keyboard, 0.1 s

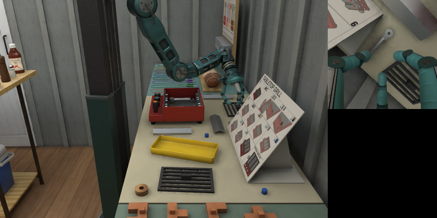R 334 523 1303, 15 96 -25, -14 27 95, 48, tips 0 -33 153, 28 16 152, -28 16 152. Base. Camera 627, -1 39 92, 100 3 0

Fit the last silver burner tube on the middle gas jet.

> d16 f7 s2 i1 e2 j1
